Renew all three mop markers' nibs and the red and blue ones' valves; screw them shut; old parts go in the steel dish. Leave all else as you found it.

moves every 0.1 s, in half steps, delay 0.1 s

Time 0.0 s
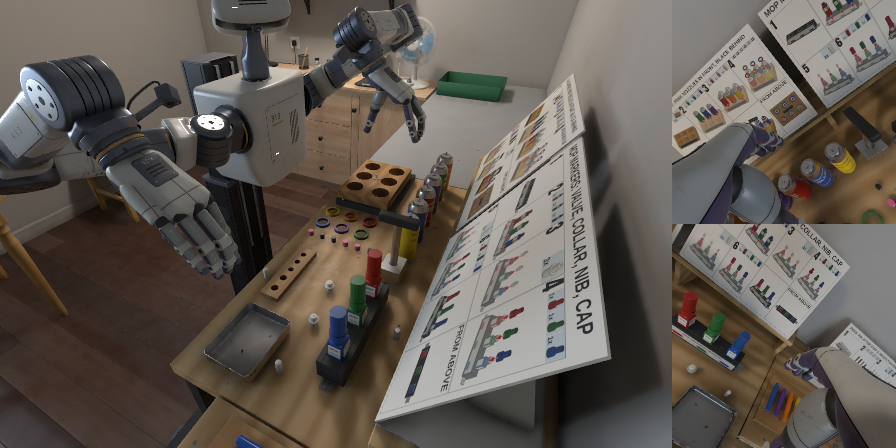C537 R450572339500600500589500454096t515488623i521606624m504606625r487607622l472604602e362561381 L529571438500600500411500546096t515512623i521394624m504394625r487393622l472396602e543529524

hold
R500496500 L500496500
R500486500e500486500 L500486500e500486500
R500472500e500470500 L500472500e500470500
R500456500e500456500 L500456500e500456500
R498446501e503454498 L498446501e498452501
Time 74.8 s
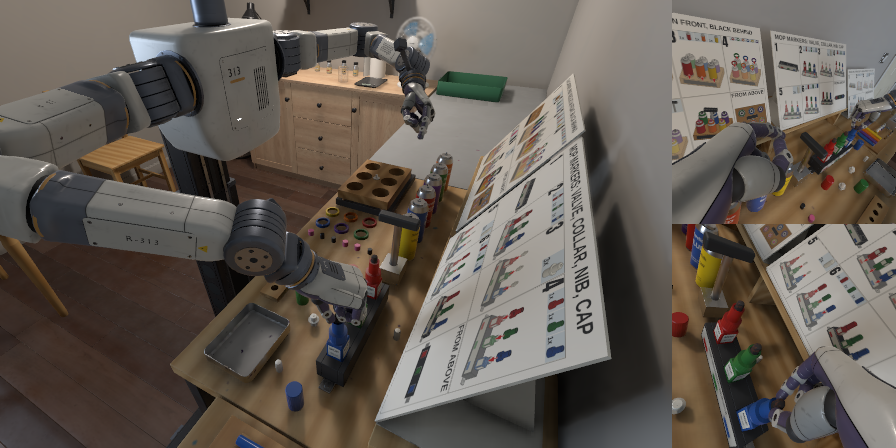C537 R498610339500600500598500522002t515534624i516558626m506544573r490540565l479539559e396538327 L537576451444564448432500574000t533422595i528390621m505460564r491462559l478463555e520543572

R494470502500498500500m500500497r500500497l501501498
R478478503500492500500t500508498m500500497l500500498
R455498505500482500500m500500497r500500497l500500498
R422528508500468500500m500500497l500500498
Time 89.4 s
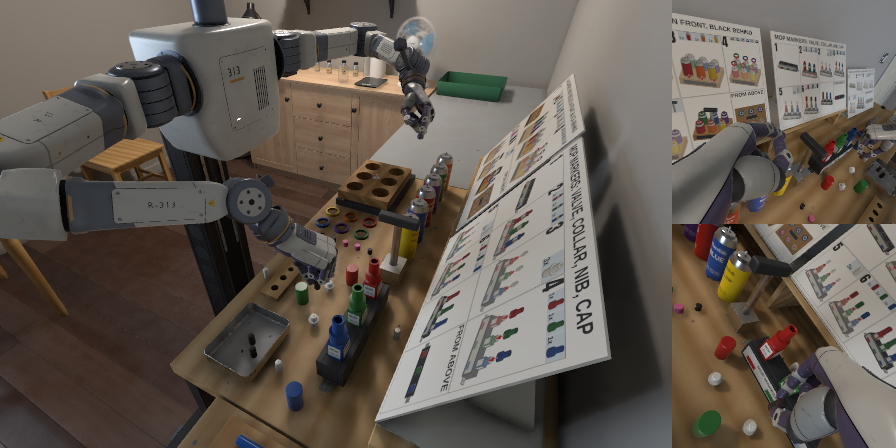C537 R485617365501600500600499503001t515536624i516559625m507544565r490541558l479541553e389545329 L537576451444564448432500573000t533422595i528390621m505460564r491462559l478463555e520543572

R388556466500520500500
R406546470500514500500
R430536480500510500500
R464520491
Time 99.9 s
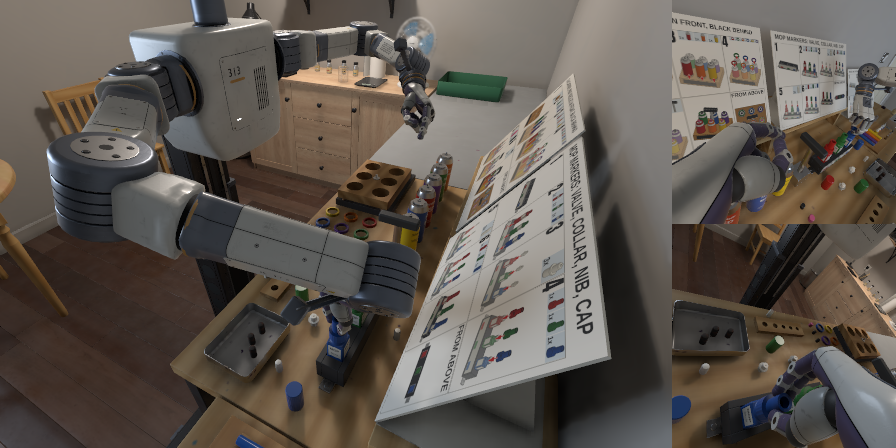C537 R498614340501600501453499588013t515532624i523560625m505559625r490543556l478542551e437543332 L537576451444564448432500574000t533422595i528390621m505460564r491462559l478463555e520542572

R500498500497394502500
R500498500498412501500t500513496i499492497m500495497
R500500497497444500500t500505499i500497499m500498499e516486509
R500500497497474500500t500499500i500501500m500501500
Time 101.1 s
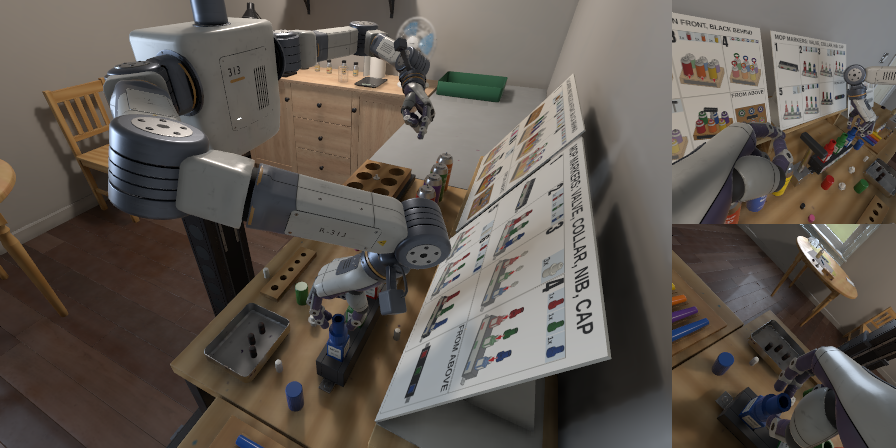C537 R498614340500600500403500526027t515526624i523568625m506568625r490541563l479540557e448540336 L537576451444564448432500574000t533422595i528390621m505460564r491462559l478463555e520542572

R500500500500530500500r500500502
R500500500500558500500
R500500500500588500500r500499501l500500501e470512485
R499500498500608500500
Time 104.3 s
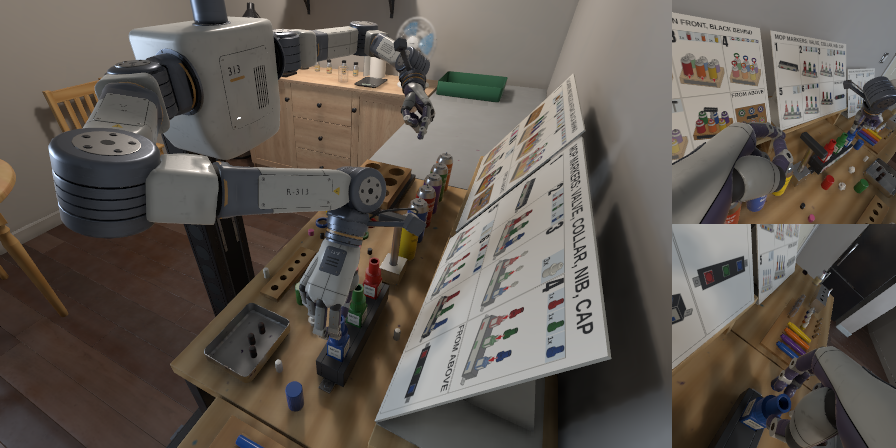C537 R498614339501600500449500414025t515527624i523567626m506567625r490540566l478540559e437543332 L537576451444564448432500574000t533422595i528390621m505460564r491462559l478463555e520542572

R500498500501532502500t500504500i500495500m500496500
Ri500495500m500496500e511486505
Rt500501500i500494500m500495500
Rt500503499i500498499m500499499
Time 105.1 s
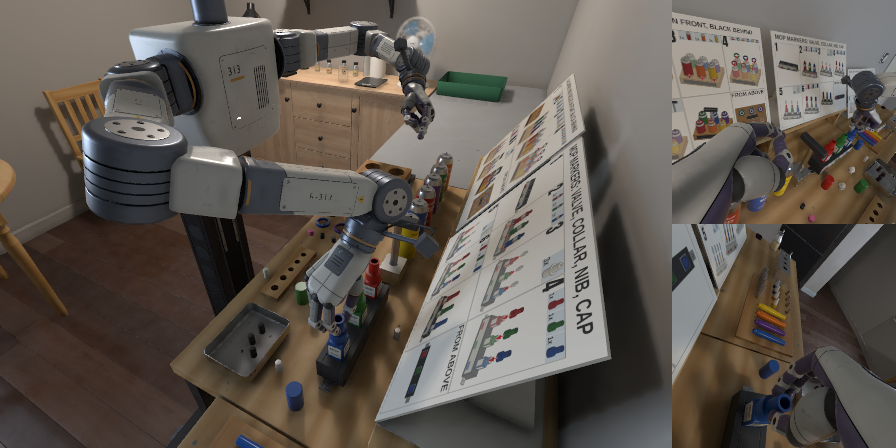C537 R498614339500600500427500432013t515532624i524560625m506561625r490540564l479540558e443540334 L537576451444564448432500574000t533422595i528390621m505460564r491462559l478463555e520542572

R498500501500468500500i498491497r500500497l501500498
R500500500500440500500r500500497l500500498
R500498500500410500500r500500497l500500498e454478483
R500498500500392500500
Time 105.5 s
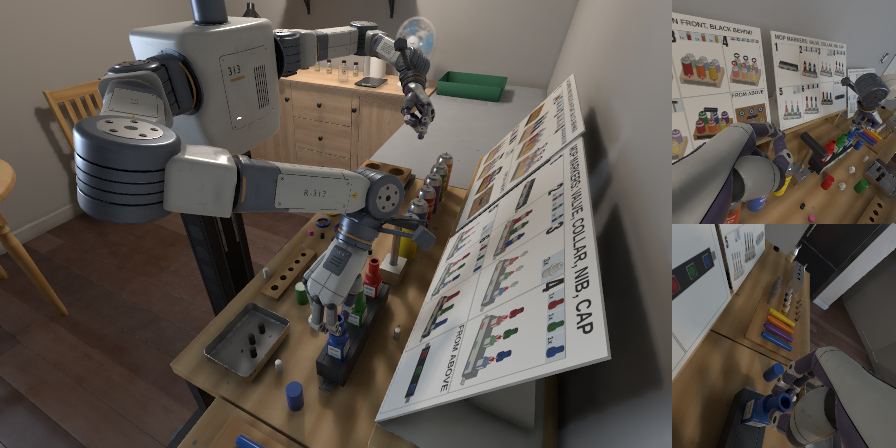C537 R498614339500600500441500419013t515533624i524559625m507561624r490540560l479540555e440539333 L537576451444564448432500574000t533422595i528390621m505460564r491462559l478463555e520542572

R497498500500382500500r500501498l500501498
R499498498500380500500e404484477
R500500500500382500500
R500500500500382500500r500501499l500501498
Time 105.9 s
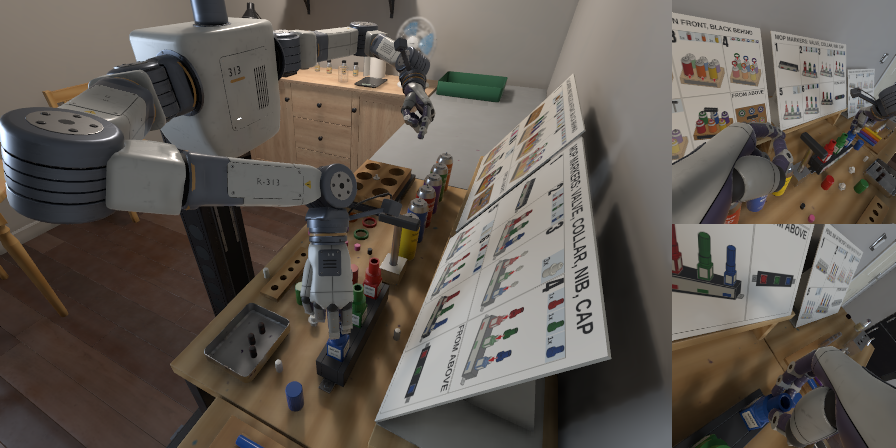C537 R498614339499600500512500401013t515533624i524559625m507561624r490540558l479541553e426536329 L537576451444564448432500573000t533422595i528390621m505460564r491462559l478463555e520542572

R498500501502382499500e385504492
R499498498500384497500
R499498498500396497500r499501499
R499500498502408499500
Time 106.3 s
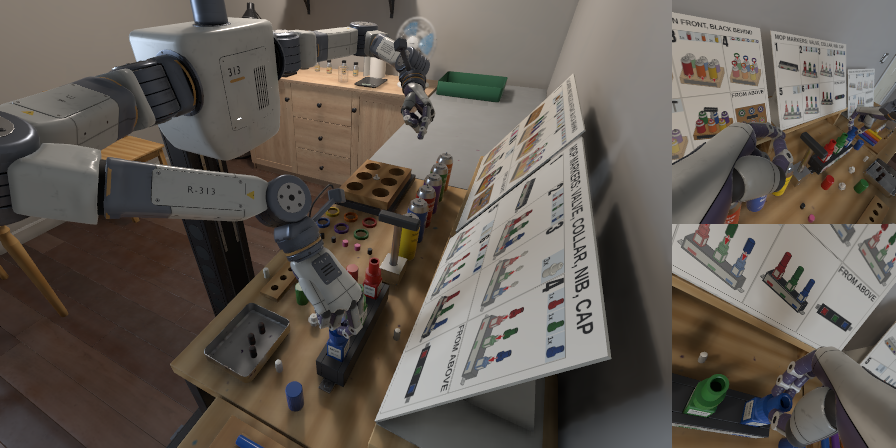C537 R498613340499600500579501438013t515533624i524559625m507561624r490541557l478541551e405535327 L537576451444564448432500573000t533422595i528390621m505460564r491462559l478463555e520543572

R499500498502418499500e466490504
R502500499502428499500
R500498497502434499500
R500500497502438499500e502514499
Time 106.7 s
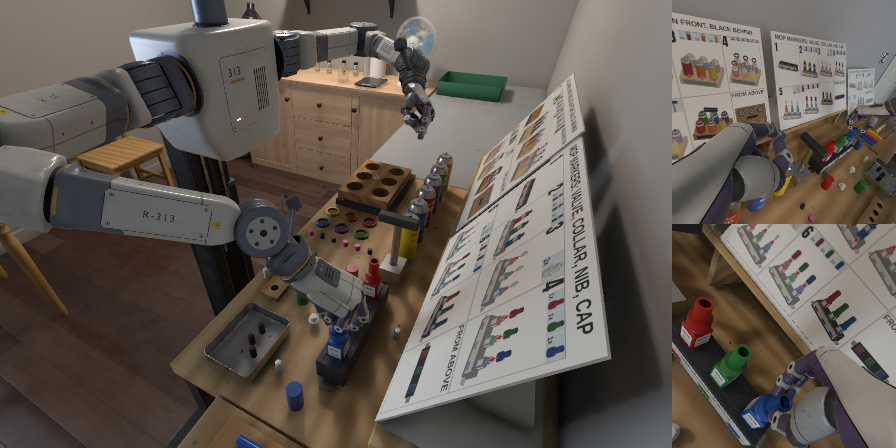C537 R497613340499600499600501491012t515533624i524559625m507561624r490542556l478542551e398534328 L537576451444564448432500573000t533422595i528390621m505460564r491462559l478463555e520543572

R500500497502436499500
R500500497500432500500
R502500499500428500500
R503500500500422500500
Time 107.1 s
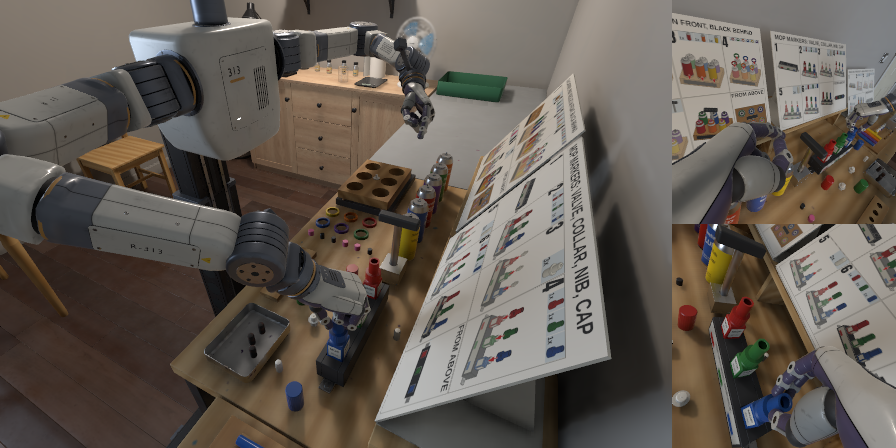C537 R497613339499600500594501533013t515533624i524559625m507561624r490542556l478542551e399537327 L537576451444564448432500573000t533422595i528390621m505460564r491462559l478463555e520542572

R501500502500408500500
R500500500500394500500
R500500500502386499500e600512504
R503500500500382500500
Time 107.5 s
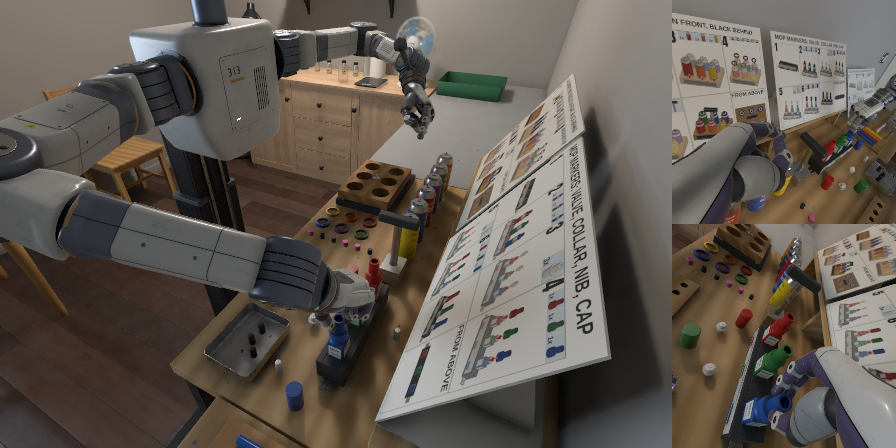C537 R497613339500600499560501580013t515533624i524559625m507561624r490542556l478542551e409541327 L537576451444564448432500573000t533422595i528390621m505460564r491462559l478463555e520542572

R503498500500380500500
R501500502498380501500e611506523
R500500500498380501500
R500498500497380502500e593492533
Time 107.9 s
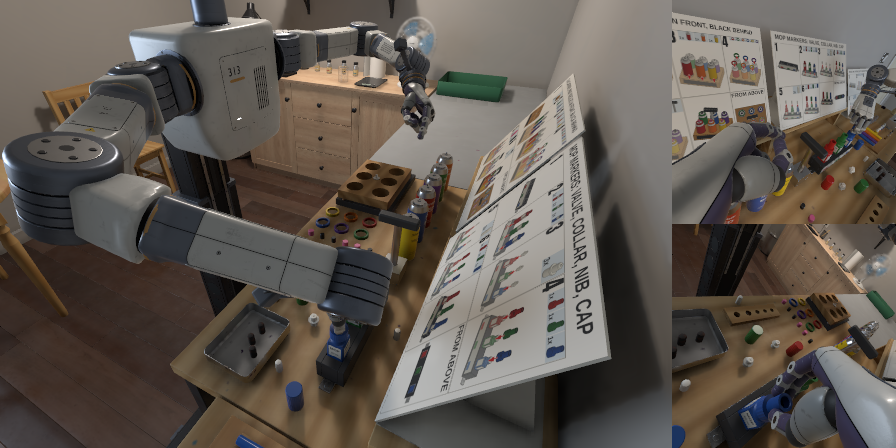C537 R498613340501600501485500599013t515533624i524559625m507561624r490542556l478542551e429542329 L537576451444564448432500574000t533422595i528390621m505460564r491462559l478463555e520542572

R500500500497378502500
R502498499497384502500e561484528
R500500497498400501500
R500498497498422501500
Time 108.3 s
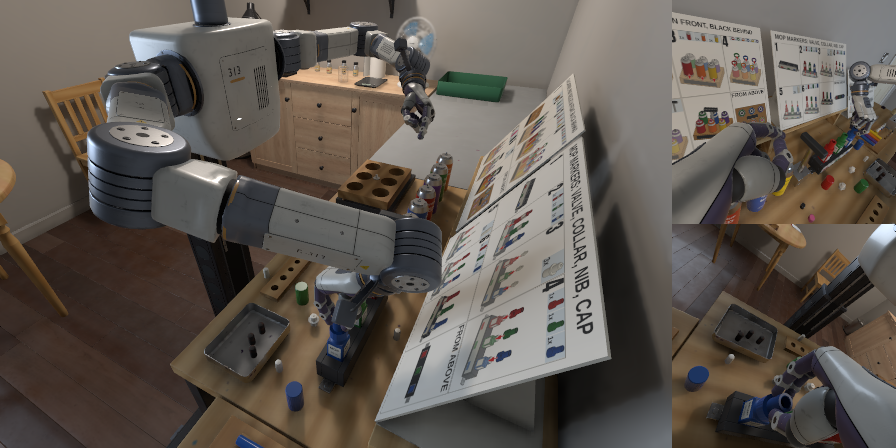C537 R498613340501600501419500559013t515533624i524559625m507561624r490542556l478542551e444541335 L537576451444564448432500574000t533422595i528390621m505460564r491462559l478463555e520542572

R499496498497454502500
R499490498
R499482498498496501500e498482501
R499474498
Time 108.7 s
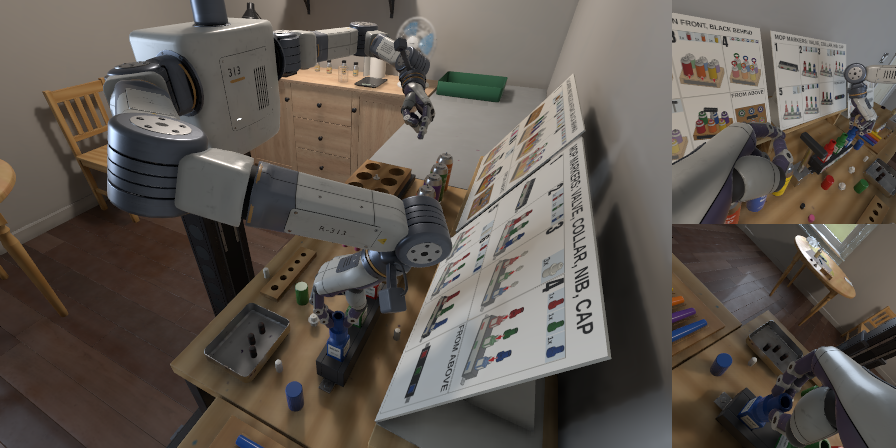C537 R498612340500600500404500526013t515533624i524559625m507561625r490542556l478542551e447540336 L537576451444564448432500574000t533422595i528390621m505460564r491462559l478463555e520542572

R500468500
R500468500
R500474500
R500482500
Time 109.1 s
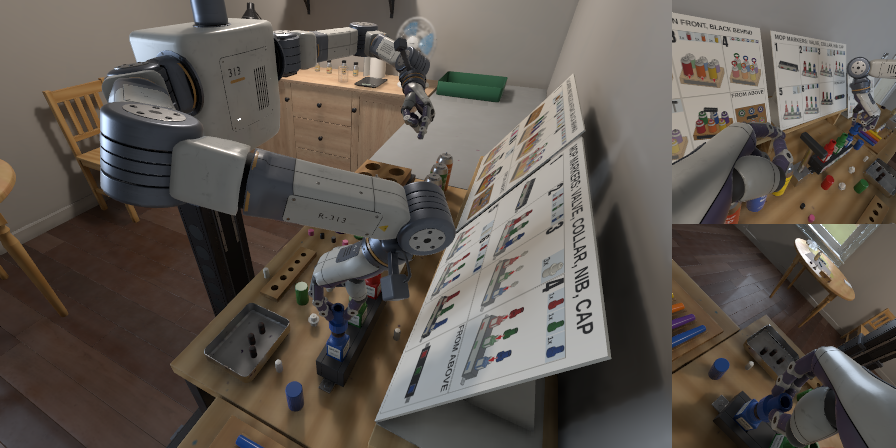C537 R498606340500600500403500526013t515533624i524559625m507561625r490542556l478542551e447536336 L537576451444564448432500574000t533422595i528390621m505460564r491462559l478463555e520543572

hold
hold
hold
R499498488500520500500
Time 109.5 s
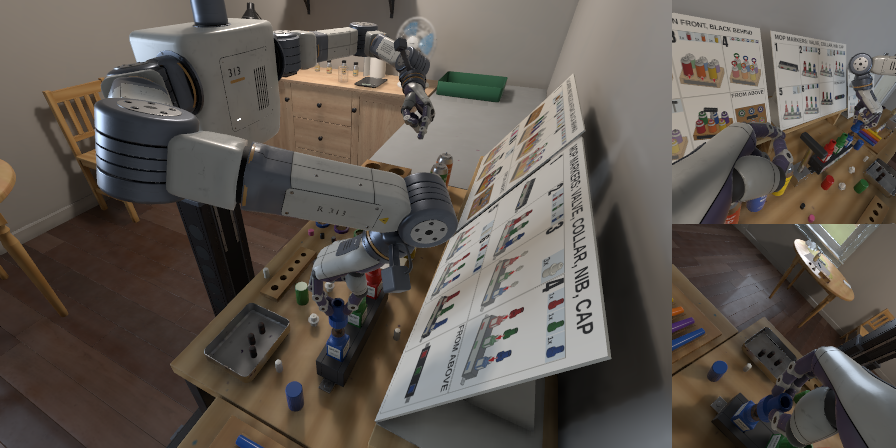C537 R498604340500600500403500526013t515533624i524559625m507561625r490542556l478542551e446535336 L537576451444564448432500573000t533422595i528390621m505460564r491462559l478463555e520543572

R496496473500540500500
R492506457500568500500e480512489
R490518451500586500500e474516487
R489528449503598500500
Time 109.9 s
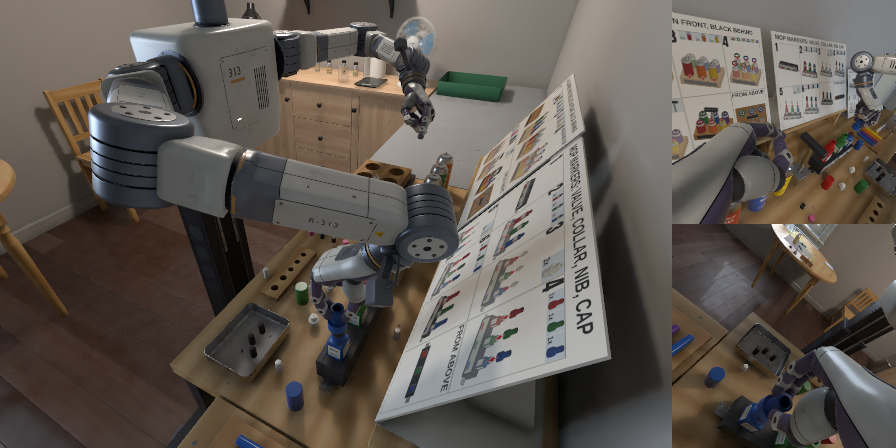C537 R497604336500600500412500548013t515533624i524559625m507561625r490542556l478542551e444537335 L537576452444564448432500573000t533422595i528390621m505460564r491462559l478463555e520543572

R491532452503600500500
R491536455502602499500
R491536460502602499500e434520478
R491538462502604499500e422516479
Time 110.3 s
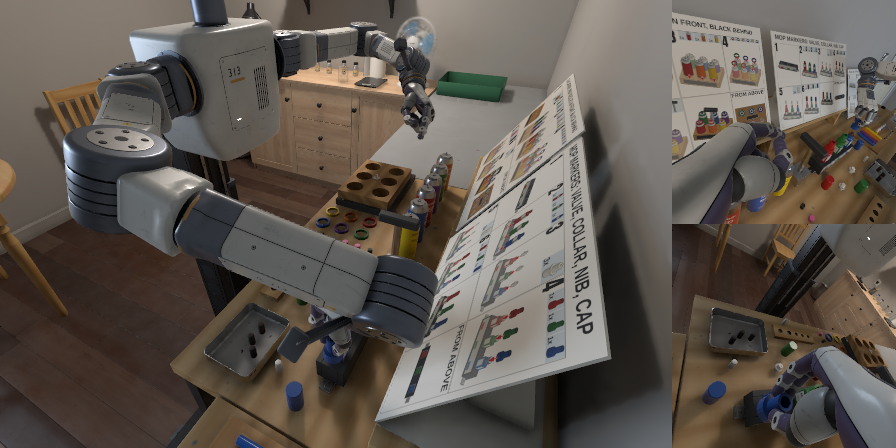C537 R495610326499600502461498592013t515533624i524559625m507561625r490542556l478542551e437542332 L537576451444564448432500573000t533422595i528390621m505460564r491462559l478463555e520543572

R490540465502602499500e416512481
R493544469500604497500e407512482
R495546472500602497500e406506487
R496552476500604497500
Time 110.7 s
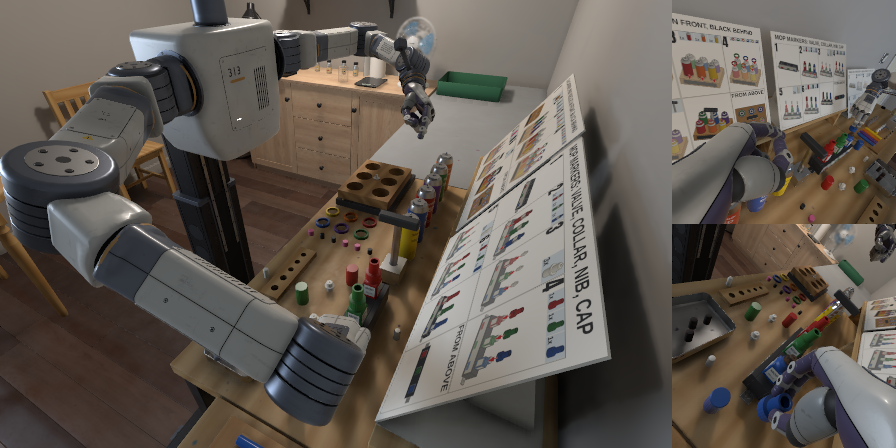C537 R494618319501600502529498596013t515533624i524559625m507561625r490542556l478542551e422545328 L537576451444564448432500573000t533422595i528390621m505460564r491462559l478463555e520542572

R495556479499602498500
R495556486499590498500
R498552494498574497500
R500546500499546496500e478502500
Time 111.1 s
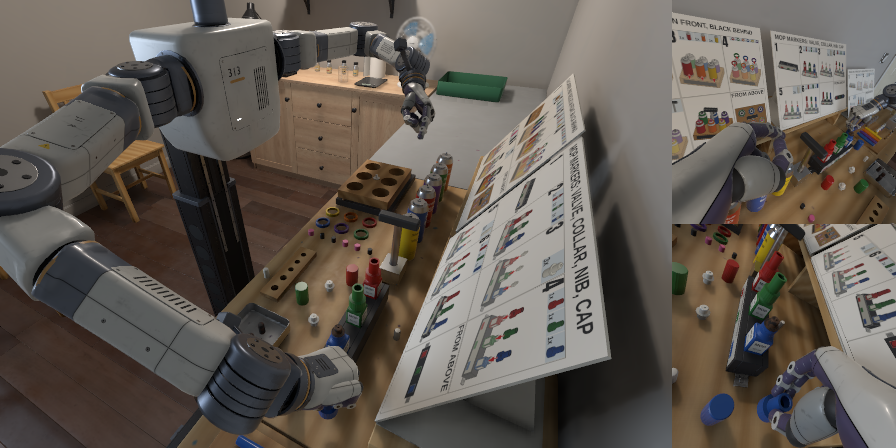C537 R493628315502600501582498557013t515533624i524559625m507561625r490542556l478542551e407547327 L537576451444564448432500573000t533422595i528390621m505460564r491462559l478463555e520543572

R500540503499520498500
R501528502499504498500
R501518502t502512497i499493498m499495498r500501500
Rt501504499i500498499m500498499
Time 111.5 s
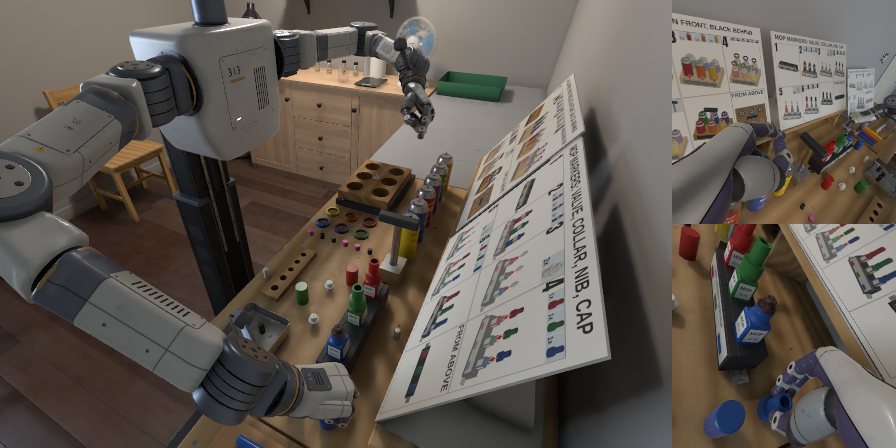C537 R493636314503600501592497538013t515533624i524559625m507561625r490542556l478542551e405548327 L537576451444564448432500573000t533422595i528390621m505460564r491462559l478463555e520542572

Rt500499500i500501500m500501500r500499500
R498502501500498500500t500497500i500503500m501503500r500499500
R500502500t500495500i500505500m500505500
hold
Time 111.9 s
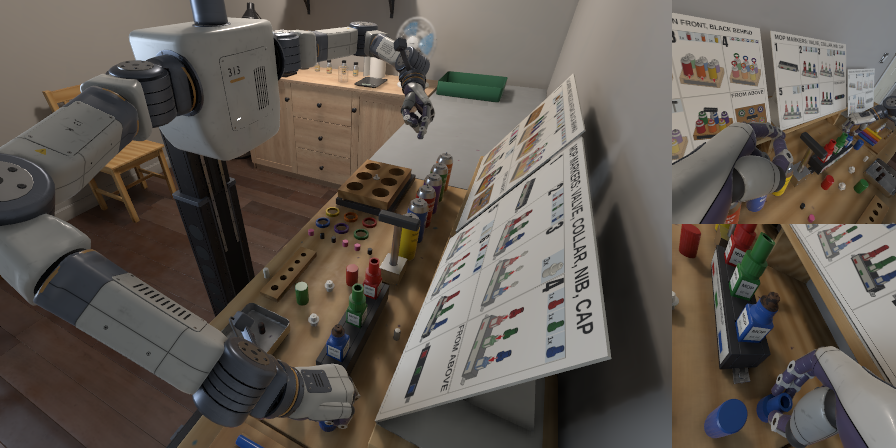C537 R493637314504600500592496539016t515531624i524561625m507563625r490542556l478542551e405548327 L537576451444564448432500574000t533422595i528390621m505460564r491462559l478463555e520542572

Rt500498500i500505500r500499502l500499501
Rt500499500r500498503l501498505
R500488500r500499506l501498505
R500468500500504500500m500501500r500500504l501498504
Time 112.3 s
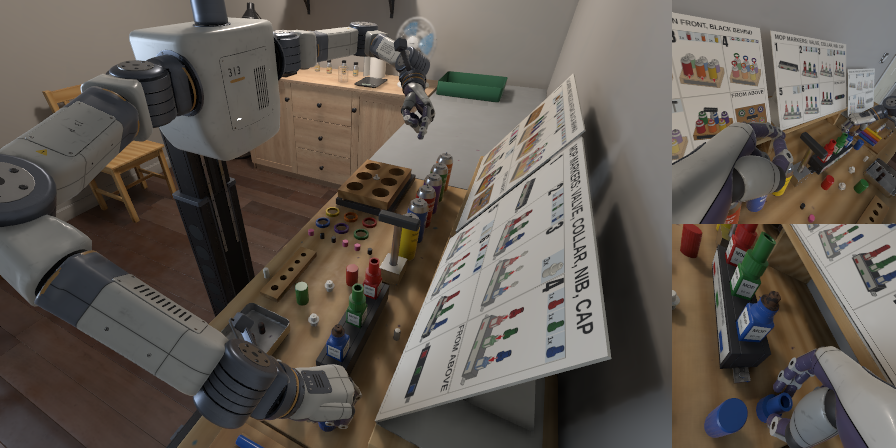C537 R493637314504600500592496539025t515527624i524567625m506567625r490540558l478540553e405549327 L537576451444564448432500574000t533422595i528390621m505460564r491462559l478463555e520542572

R501446504498516501500t500499500i499500500r500500502l500500504
R504432512498534501500r500500502
R507428520500550500500r500500502l500500502
R510438525500552500500r500500502l500500501
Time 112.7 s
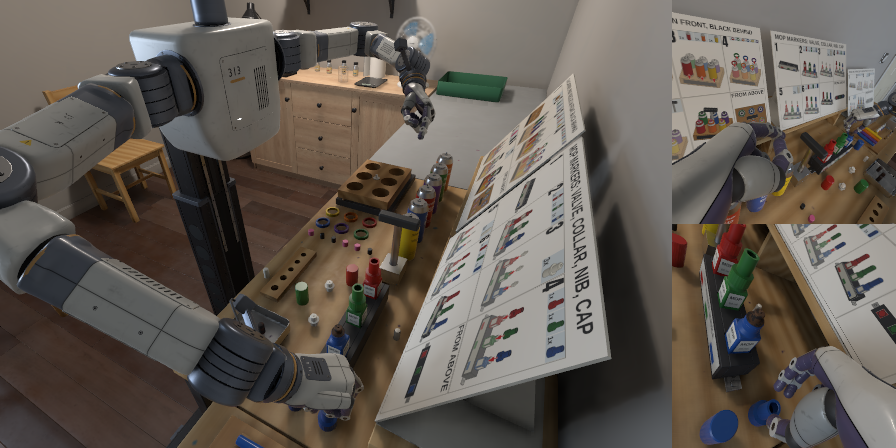C537 R493629315503600499596497529026t515526624i524568625m506568625r490540563l478539558e400544327 L537576451444564448432500574000t533422595i528390621m505460564r491462559l478463555e520542572

R512452531501548502500r500500502
R513462532501544502500r500500502
R513466532503544500500e491492501
R514466534501546502500e493504500
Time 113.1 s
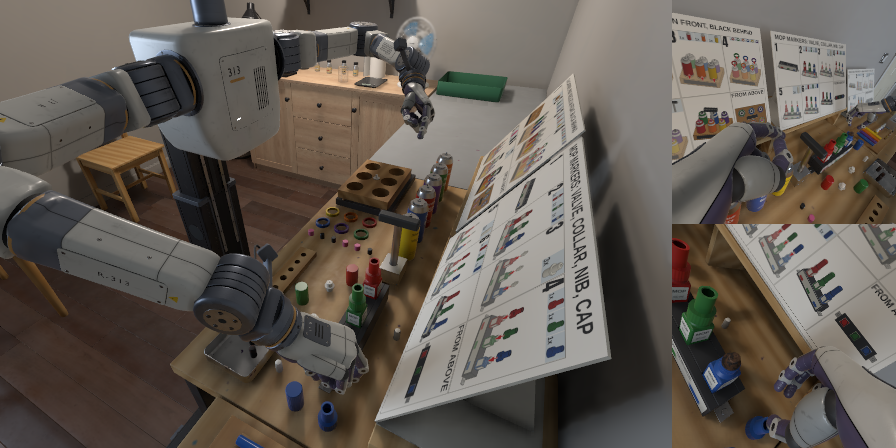C537 R495618321502600499600498497027t515526624i523567625m506568625r490540565l478539559e395537328 L537576451444564448432500574000t533422595i528390621m505460564r491462559l478463555e520542572

R514468541501554502500e506516498
R519470548500560500500e519512496
R523470554500566500500
R530472564500576500500
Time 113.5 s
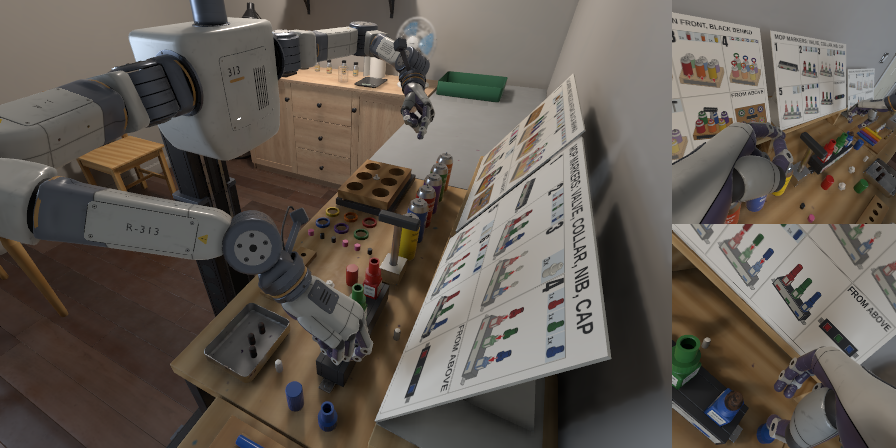C537 R498612329501600499593498464027t515526624i523567625m506568625r490540566l478539559e396538327 L537576451444564448432500573000t533422595i528390621m505460564r491462559l478463555e520542572

R533472575500588500500
R536478587500598500500e654484507
R538482593501602502500e678484525
R539490602501604502500e690492546
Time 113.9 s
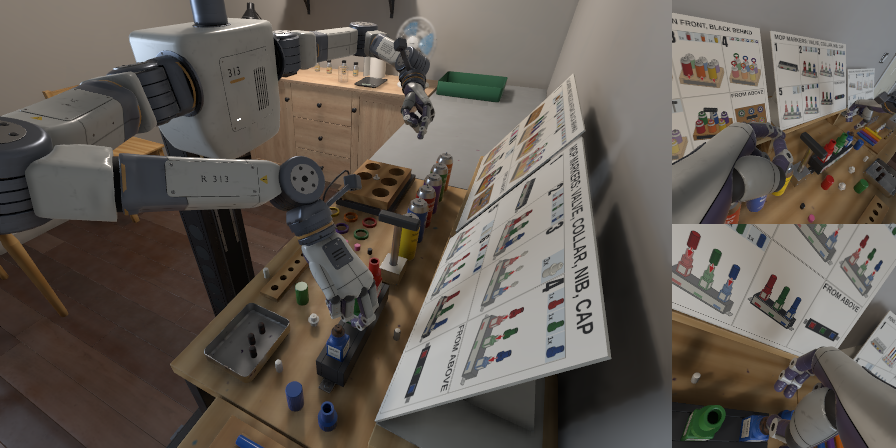C537 R503607342501600499560498420027t515526624i523567625m506568625r490540566l478539559e415537327 L537576451444564448432500574000t533422595i528390621m505460564r491462559l478463555e520543572

R540494603502606503500e683508563
R540500606502600503500e671496581
R538506603504592502500e649474591
R531514586501574502500e615468585
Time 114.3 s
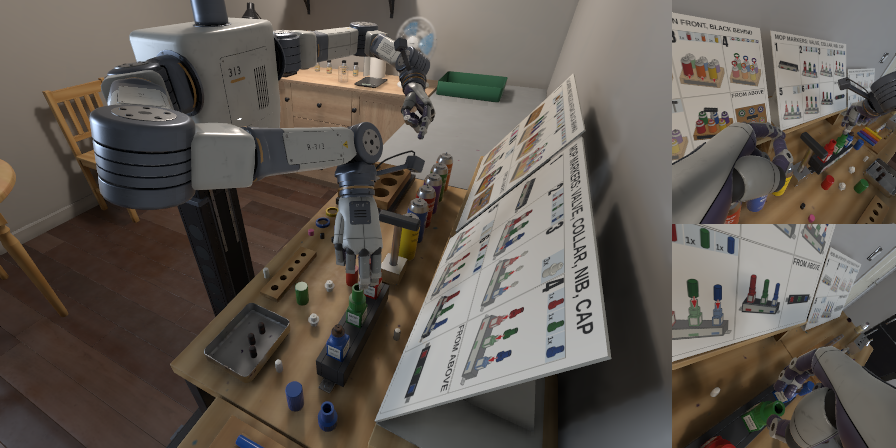C537 R511605362501600500495500400027t515526624i523567625m506568625r490540566l478539559e450536338 L537576451444564448432500574000t533422595i528390621m505460564r491462559l478463555e520542572

R522516563501554502500e578474567
R511516534501530502500e543486541
R504508512
R501502502
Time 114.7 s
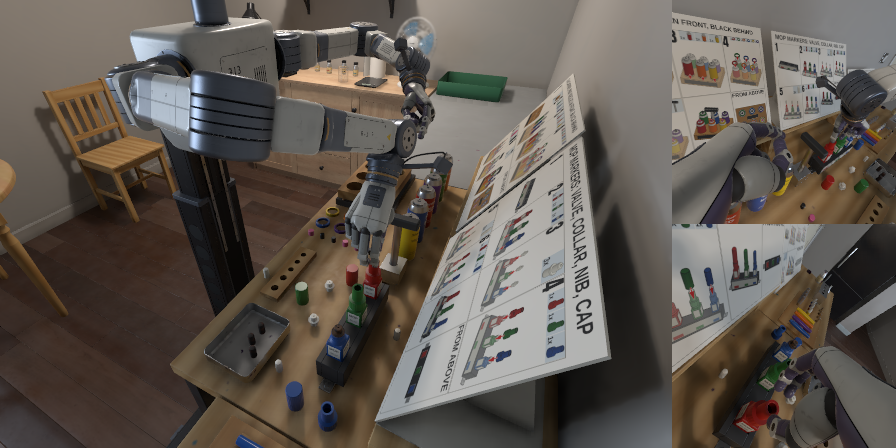C537 R516608375500600499457499409027t515526624i523567625m506568625r490540566l478539559e467531351 L537576452444564448432500574000t533422595i528390621m505460564r491462559l478463555e520542572

hold
R500500500500500500500
hold
hold
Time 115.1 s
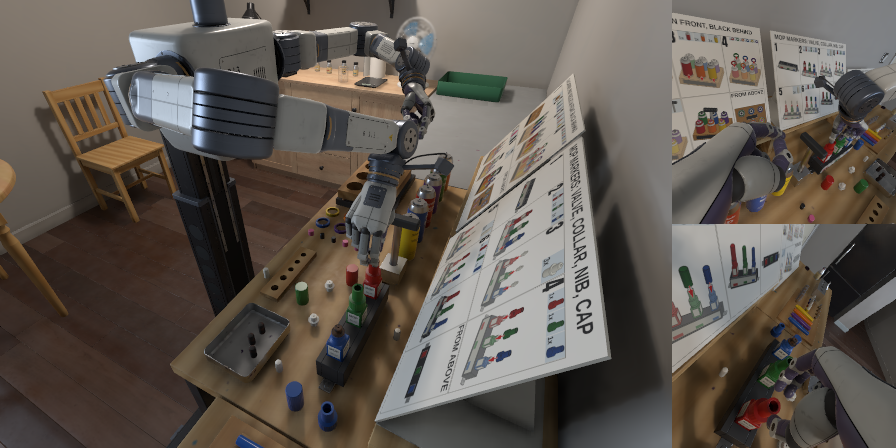C537 R516608375500600500457500410027t515526624i523567625m506568625r490540566l478539559e467531351 L537576451444564448432500574000t533422595i528390621m505460564r491462559l478463555e520543572

R500512500
R500524500
R500530500
R500526500
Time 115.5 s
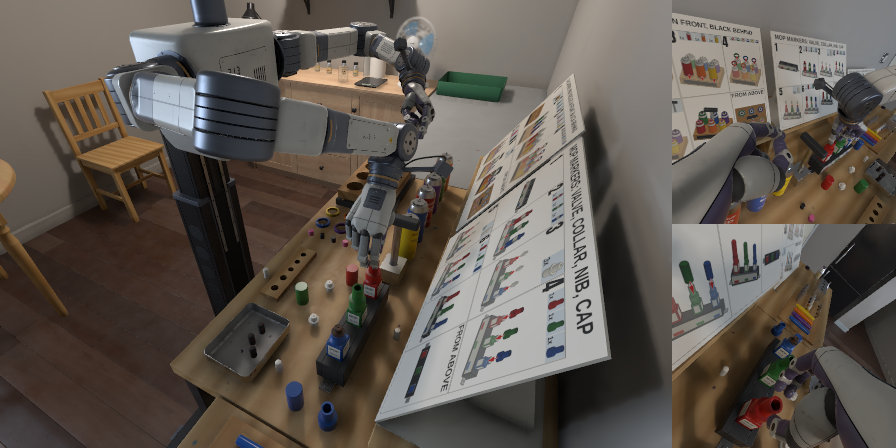C537 R516610375500600500457500410027t515526624i523567625m506568625r490540566l478539559e468532352 L537576451444564448432500573000t533422595i528390621m505460564r491462559l478463555e520543572

R500518500
R500510500t500504500i500496500m500496500
R500504500
Ri500495500m500496500
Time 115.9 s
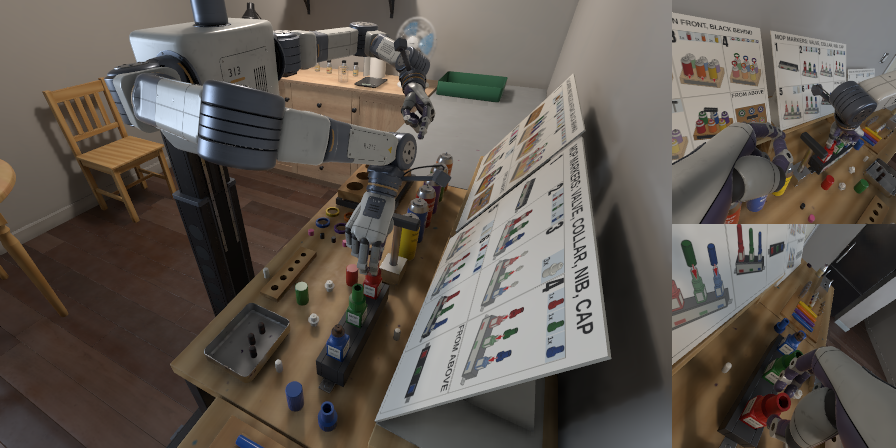C537 R516614375500600500457500410025t515527624i523567625m506567625r490540566l478539559e468535352 L537576451444564448432500573000t533422595i528390621m505460564r491462559l478463555e520543572

R500500500500498500500t500503500i500495500m500496500
Ri500495500m500496500
R500500500500498500500t500500501i500499500m500496501
R500500500500494500500t500498500m500496500
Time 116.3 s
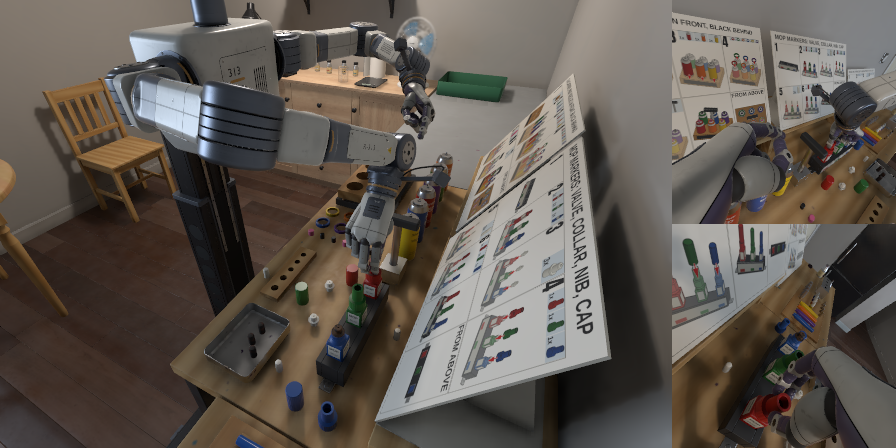C537 R516614375500600500457500410016t515530624i524561626m506562625r490540566l478539559e468535352 L537576451444564448432500573000t533422595i528390621m505460564r491462559l478463555e520543572

R500500500500472500500t501504499i500497499m500499499
R500500500500444500500t501511497i499494498m500498498r500501498l501500499
R500500500500414500500r500500497l501501497e467470474
R500500500500394500500t500511497i499494498m500497498r500500497
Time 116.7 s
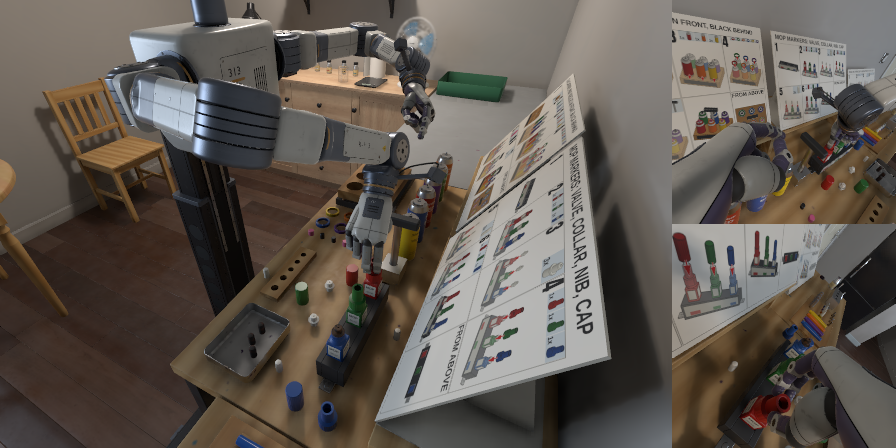C537 R516614375500600500474500403014t516531624i524560625m506560625r490540565l478539559e466533350 L537576451444564448432500574000t533422595i528390621m505460564r491462559l478463555e520543572

R500498500500384500500t500511497i499493498m500496498r500500497l501500497e438462456
R497498500500382500500t500512496m499495498r500500497l500500498
R498498501502382499500t500514496i499492498r500500497l500500498
R498500501502382499500t500515495i499491497m500494498r500500497l500500498e398506442
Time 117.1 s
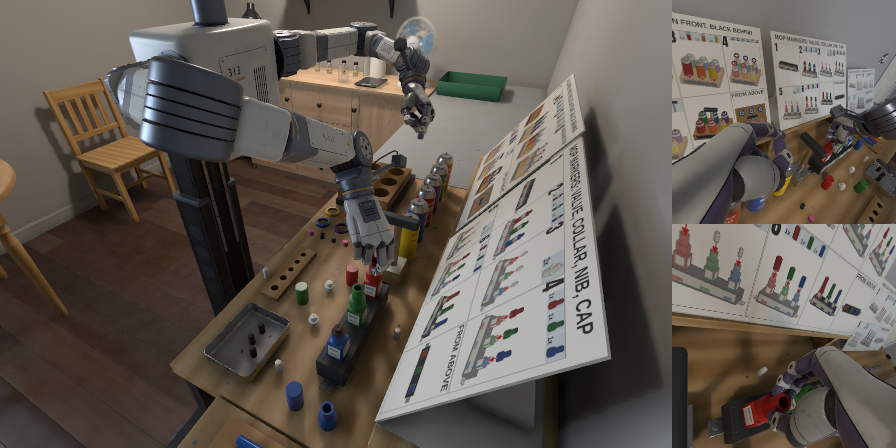C537 R516614375500600500546500411013t516532624i524560625m506560624r490540561l479540555e456527343 L537576451444564448432500573000t533422595i528390621m505460564r491462559l478463555e520543572

R500500500502382499500l500501498e388526441
R499500498500382500500t501515495i498490496m500493497r500501497l500501498
R499500498502392499500i498491497l500501498
R500500500502406499500
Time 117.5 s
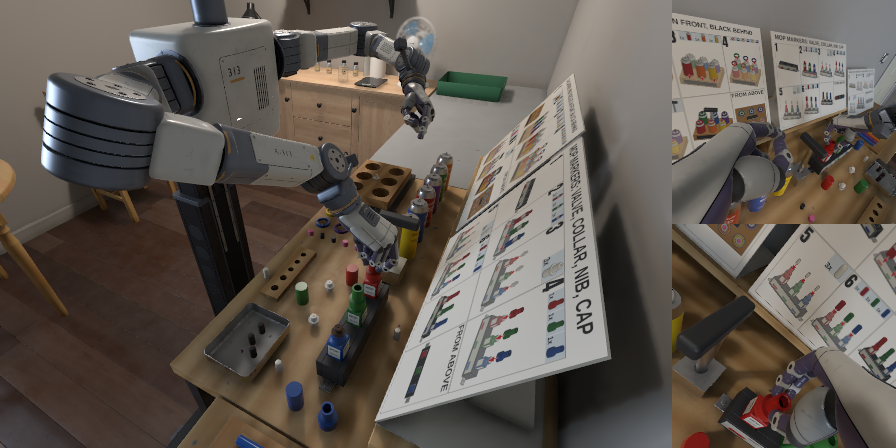C537 R516614375499600500596501471012t515532624i524559625m507560625r490540558l479541553e436529332 L537576451444564448432500573000t533422595i528390621m505460564r491462559l478463555e520542572

R501500502503418500500r500501499l500501499e490448507
R502500499502436499500
R500500497502452499500
R502500496500460500500r499502499e511478509
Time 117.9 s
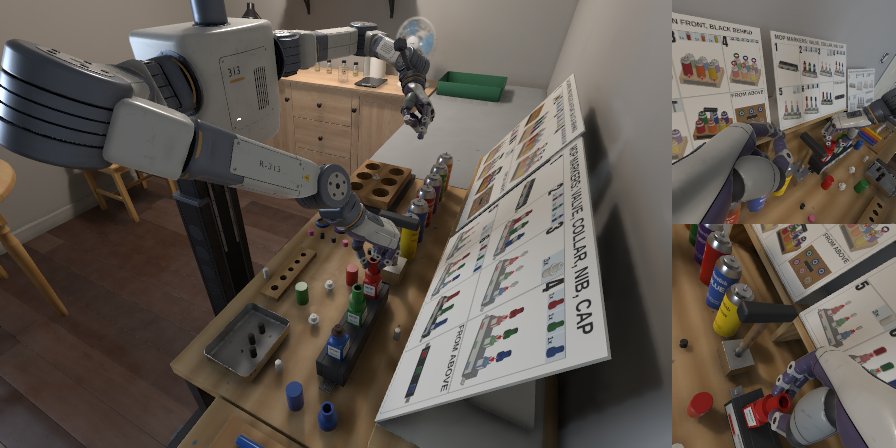C537 R516614376499600500596501527012t515532624i524559625m506560624r490542556l478542551e433521333 L537576451444564448432500573000t533422595i528390621m505460564r491462559l478463555e520542572

R503500498500462500500
R502500499500460500500
R500500500500456500500
R499500498500442500500
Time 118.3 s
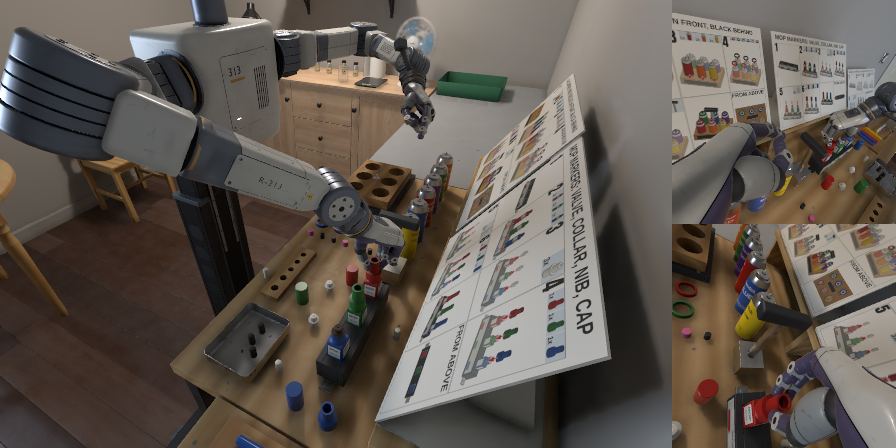C537 R516614375500600500586500551012t515532624i524559625m506560624r490543556l478542551e433522333 L537576452444564448432500573000t533422595i528390621m505460564r491462559l478463555e520542572

R500498500500430500500
R498498501502420499500
R501498502500404500500e548548513
R501500502500390500500 Le503498498
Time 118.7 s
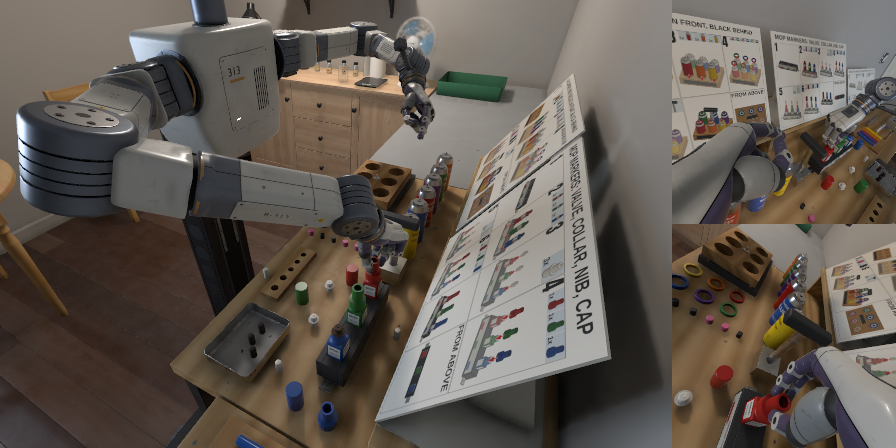C537 R516614375499600500557501582012t515532624i524560625m506560624r490543556l478542551e432536330 L537576451444564448432500573000t533422595i528390621m505460564r491462559l478463555e520542572

R501500502500382500500
R501500502500380500500e595516546
R500500500500380500500
R500498500498380501500e596502560
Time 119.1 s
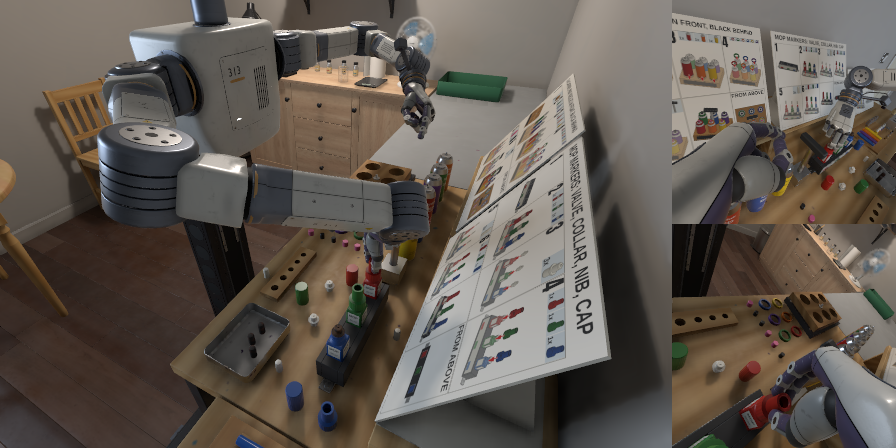C537 R516614375500600500486500599012t515532624i524559625m506560624r490543556l478542551e447542336 L537576451444564448432500574000t533422595i528390621m505460564r491462559l478463555e520542572

R500500500498380501500
R500500500497380500500e574490558
R500500500497380500500
R502498499497384500500e549480546
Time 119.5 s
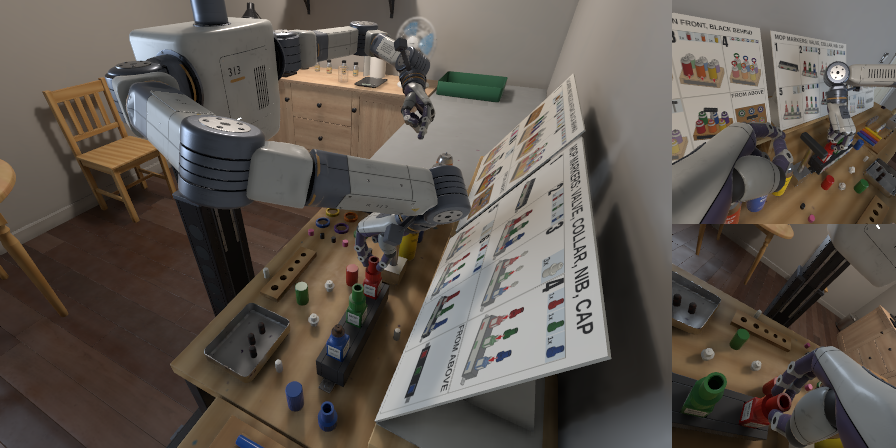C537 R516614375500600502419499559012t515532624i524559625m506559624r490543556l478542551e463543347 L537576451444564448432500574000t533422595i528390621m505460564r491462559l478463555e520542572

R502498499496398501500
R502498499496420501500t500511497i499493498m500496499
R500500497497454500500t500503499i500498499m500499499
R500500497499480498500t500499500i500501500m500501500
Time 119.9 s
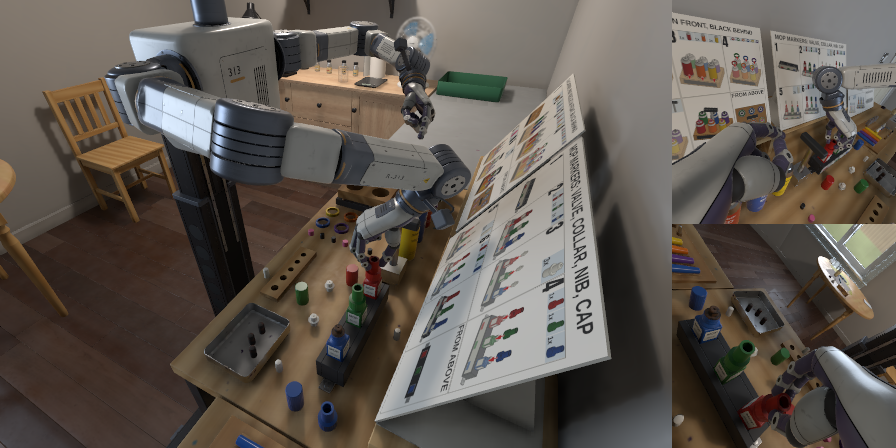C537 R516613376500600501400500495013t515532624i524560625m506560625r490543556l478542551e470540354 L537576451444564448432500574000t533422595i528390621m505460564r491462559l478463555e520542572

Rt500497500i500503500m500503500
Rt500495500i500506500m500506500
Rt500494500i499507500m500506500r500499502l500500503
Rt500497500r500498506l501498505
